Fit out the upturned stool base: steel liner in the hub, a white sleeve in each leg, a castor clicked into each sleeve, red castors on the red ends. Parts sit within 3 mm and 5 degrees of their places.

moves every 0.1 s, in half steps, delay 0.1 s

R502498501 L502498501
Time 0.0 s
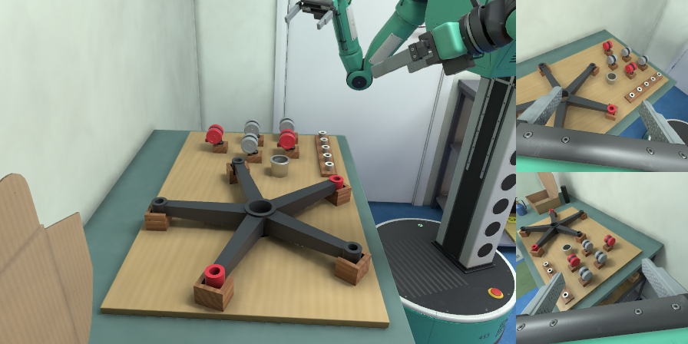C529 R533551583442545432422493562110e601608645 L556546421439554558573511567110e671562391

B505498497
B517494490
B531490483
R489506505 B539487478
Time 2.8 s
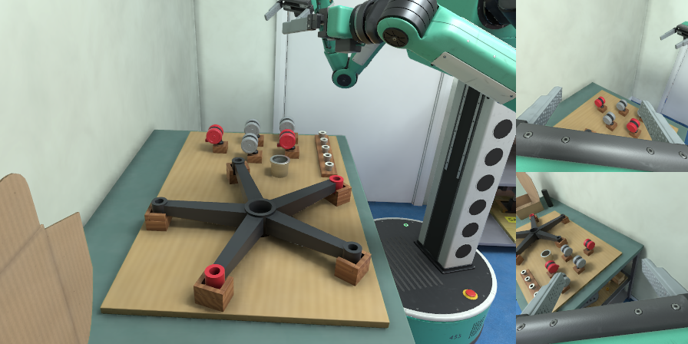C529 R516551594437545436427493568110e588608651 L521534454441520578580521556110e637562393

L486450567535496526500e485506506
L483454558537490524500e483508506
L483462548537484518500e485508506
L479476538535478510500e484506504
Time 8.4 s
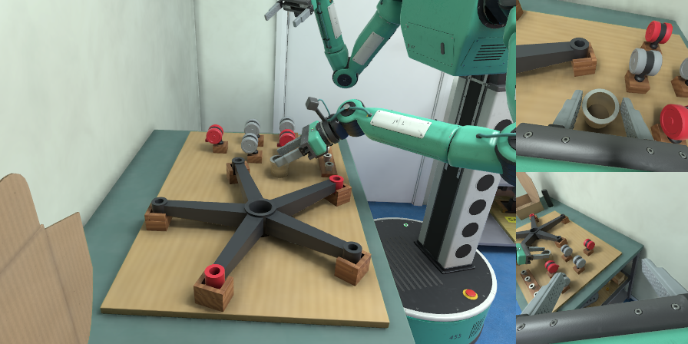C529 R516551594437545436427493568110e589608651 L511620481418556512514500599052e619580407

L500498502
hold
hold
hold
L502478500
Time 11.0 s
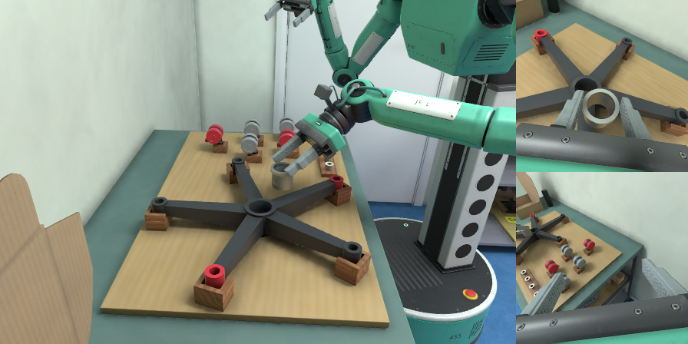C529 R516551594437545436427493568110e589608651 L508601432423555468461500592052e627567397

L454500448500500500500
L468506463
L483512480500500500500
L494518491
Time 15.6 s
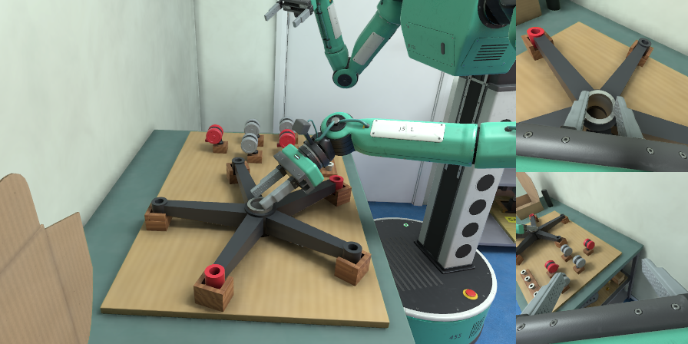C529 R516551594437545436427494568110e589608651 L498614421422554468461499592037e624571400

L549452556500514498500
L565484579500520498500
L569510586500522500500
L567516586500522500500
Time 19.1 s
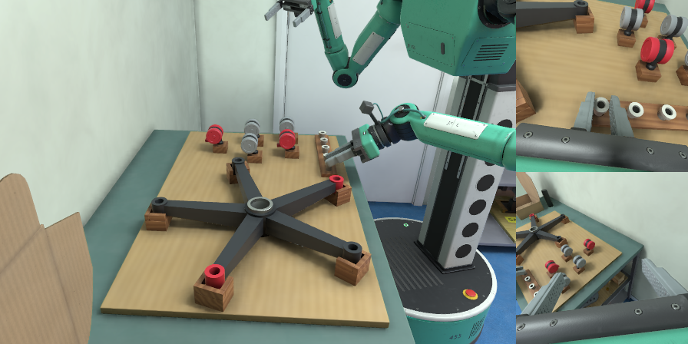C529 R516551594437545436427493567110e589608651 L543621482417555512515500599021e641578400

L473434451500490500500
L459450428500484500500
L451472411500480500500
L449486403500480500500
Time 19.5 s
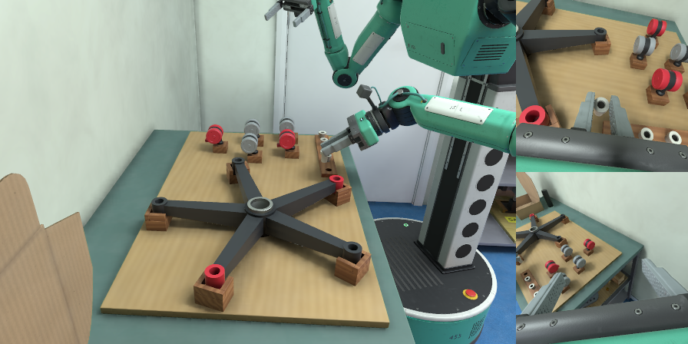C529 R516551594437545436427493568110e589608651 L537609471417555505506499600021e640569396

L449488401498480500500
L449486401498478500500
L447486404500478502500
L447486404500480502500
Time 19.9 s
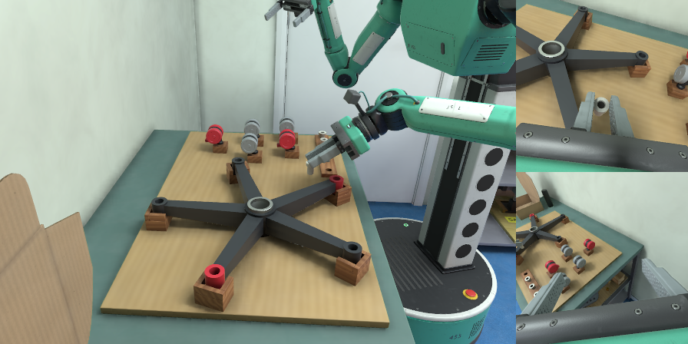C529 R516551594437545436427493568110e589608651 L525607450417555492491500600021e640563393

L449486403500480500500
L449486403500478500500
L449486403500478500500
L449486403498480500500
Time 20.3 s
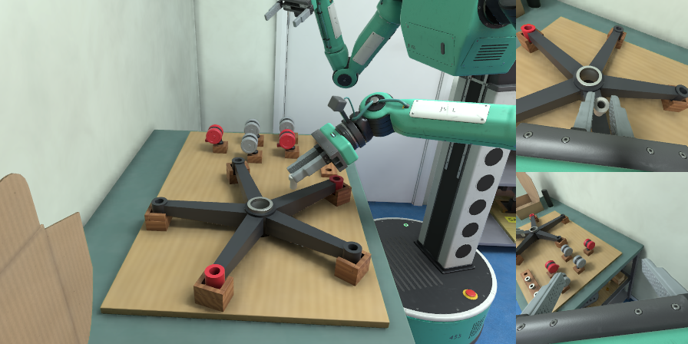C529 R516551594437545436427493568110e589608651 L514604429419555480476499597021e638561392

L450486405498480500500
L450484405500478500500
L452484405500478500500
L451486403500480500500
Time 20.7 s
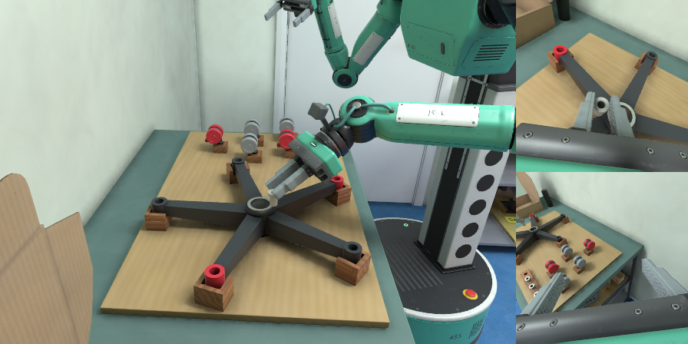C529 R516551594437545436427493568110e589608651 L502602408423556468461499592021e632560393

L452486405498480500500
L450490405498480500500
L454498415500482500500
L466512436500488500500
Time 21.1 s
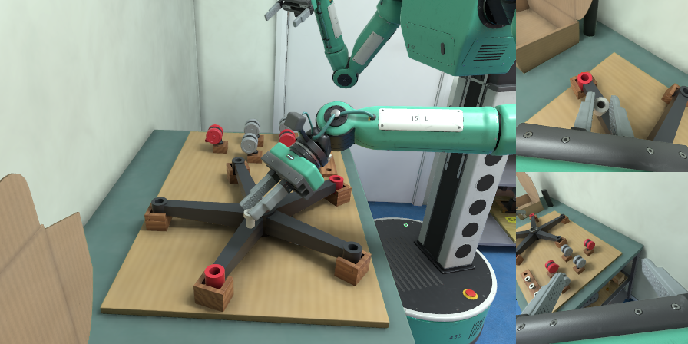C529 R516551594437545436427493568110e589608651 L491600388429556457448499586021e624560395

L480520462499494502500
L494516485
L501506498
L503498503500500500500
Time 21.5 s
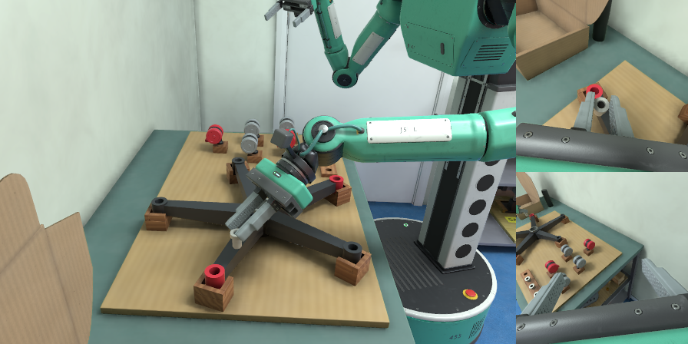C529 R516551594437545436427493567110e589608651 L487604380430555454445499583021e619562397

hold
L498498500
L486498485
L472498470
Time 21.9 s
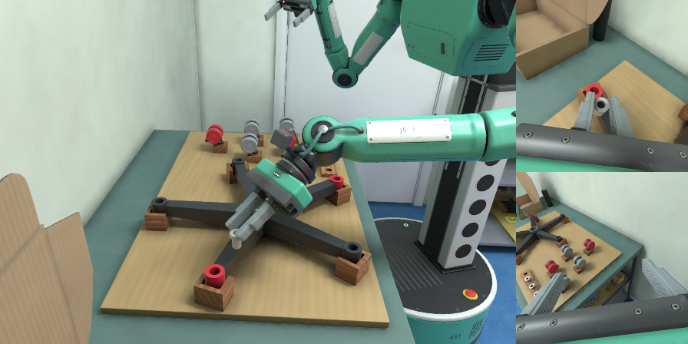C529 R516551594437545436427493568110e589608651 L487604380430555454445499583021e618562397

L461500460500500498500
L462506462
L477512475
L491520490
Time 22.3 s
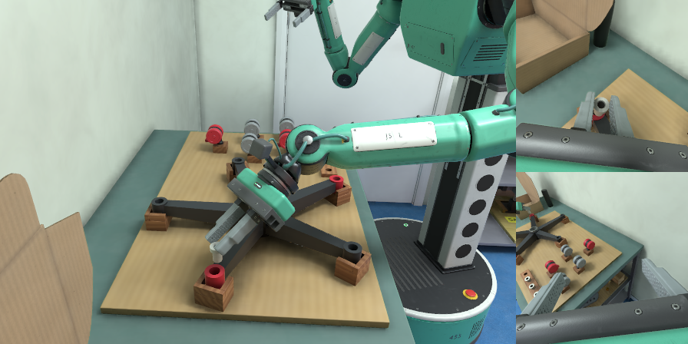C529 R516551594437545436427493568110e589608651 L479605372431556454445500583021e611562400

L500522498
L502524500
L502524501
L502526501
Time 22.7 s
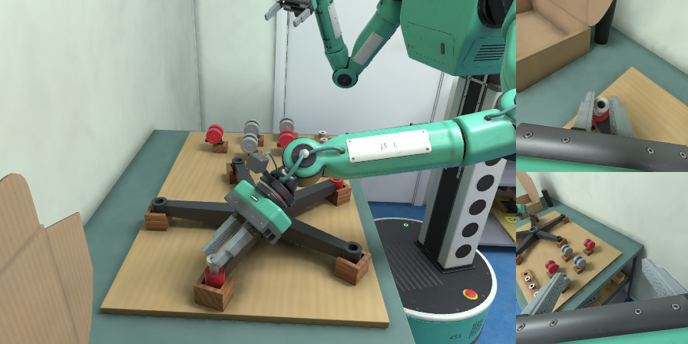C529 R516551594437545436427493567110e589608651 L478610371430555454445500583021e609564402

L502528501
L503528503
L503518503
hold
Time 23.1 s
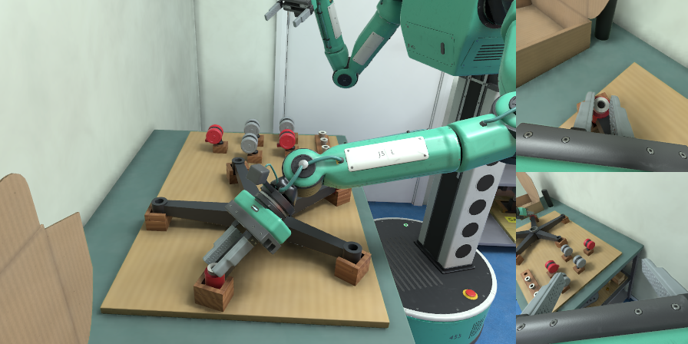C529 R516551594437545436427493567110e589608651 L478614371430555454445500583021e608566404

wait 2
L502506501
L500504502501500498512
L500502502
hold
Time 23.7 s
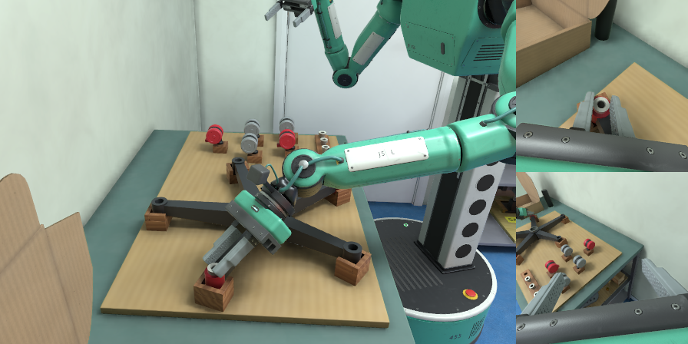C529 R516551594437545436427493567110e589608651 L478615371430555454445500583033e608566404

hold
L503492503
L503474503
L504452507500500500504
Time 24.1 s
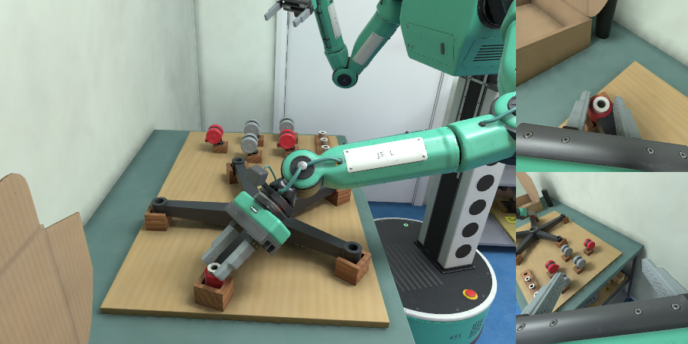C529 R516551594437545436427493567110e589608651 L478615371431556454445500583034e608566404

L515436525500504500500
L529434549500510500500
L543458574500514500500
L551490590500518500500
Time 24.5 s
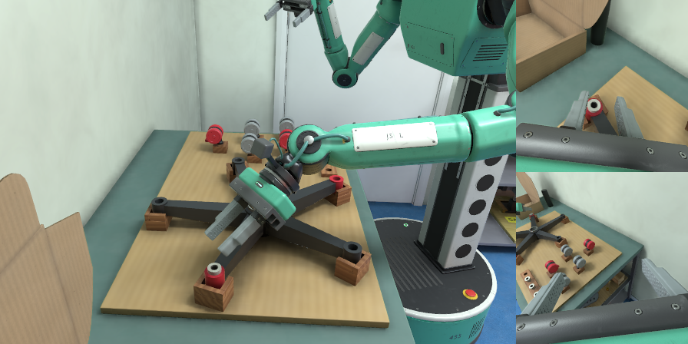C529 R516551594437545436427493567110e589608651 L481603376429556457448500585038e613561399

L553508598501520498500
L554512600501520498500
L554512602500520500500
L554512600500520500500
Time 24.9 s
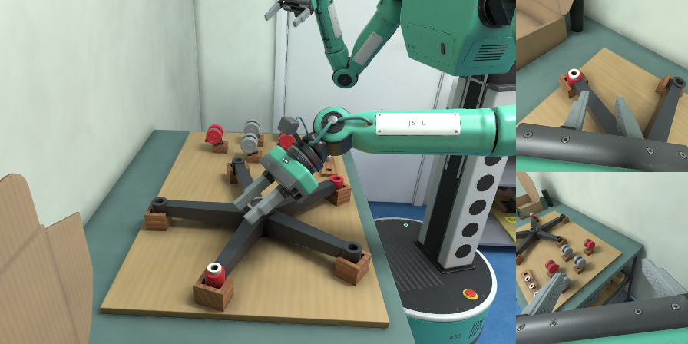C529 R516551594437545436427493567110e589608651 L492603396425557466459500591038e624560395

L554512600501520498500
L554512600501520498500
L553512598500520500500
L555512598500520500500
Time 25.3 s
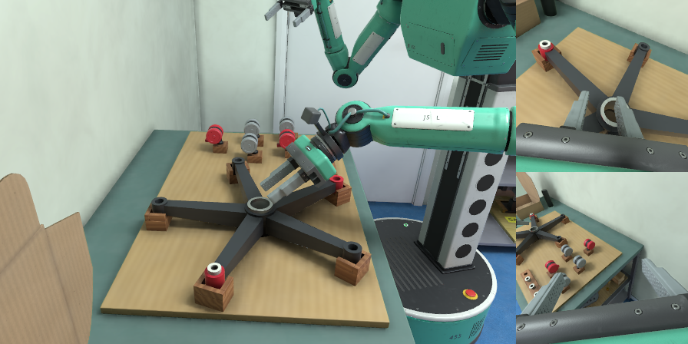C529 R516551594437545436427493567110e589608651 L503606417421557478473500596038e632561393

L555512598501520498500
L556512600501520498500e516516504
L556512600500520498500
L553512598500520500500
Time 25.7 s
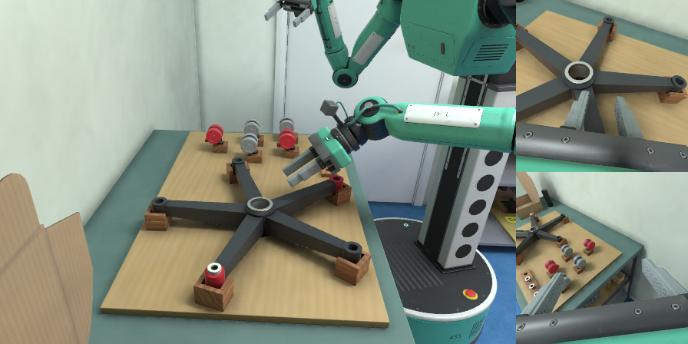C529 R516551594437545436427493567110e589608651 L515609437419558489487500599038e636562393

L553510598502520500500
L556512600501520498500
L556512600500520498500
L555510598500518500500
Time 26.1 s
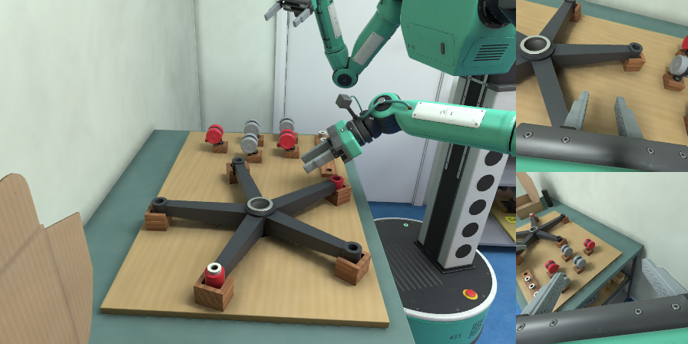C529 R516551594437545436427493567110e589608651 L526611458419558501502500600038e638566394

L557512597500518500500
L556512600502520500500
L555512596501520498500
L551510590500518498500
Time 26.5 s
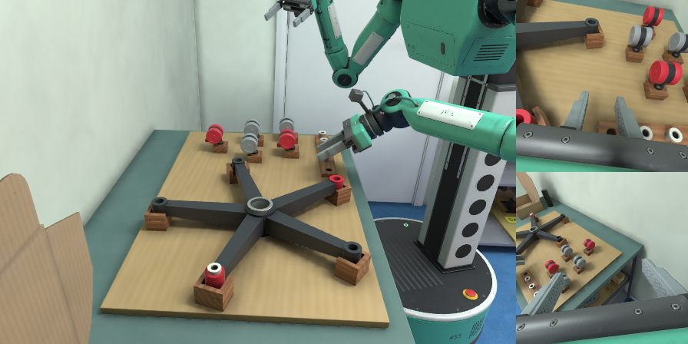C529 R516551594437545436427493567110e589608651 L538614479420559512515500599038e637573398

L543506572500514500500
L531504550500510500500
L517502527500506500500
hold
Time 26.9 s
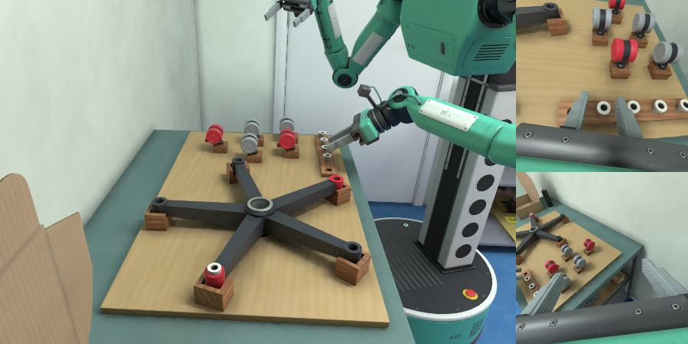C529 R516551594437545436427493567110e589608651 L547616494422559521525500597038e635580402

hold
hold
L496514501
L490528502
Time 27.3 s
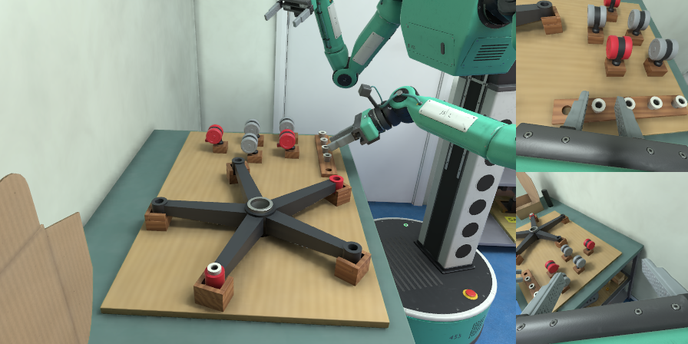C529 R516551594437545436427493567110e589608651 L547616496422559521527500596038e635580403

L488534503502502500500
L490530500
L496518499
hold
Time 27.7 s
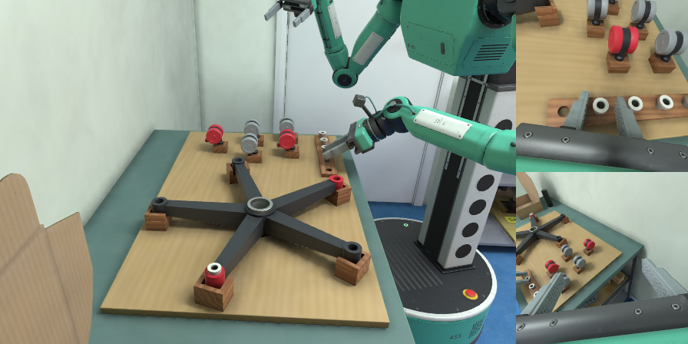C529 R516551594437545436427493568110e589608651 L544623496423559523527499596038e635582404

L502498501
L502498501500500500463
hold
hold
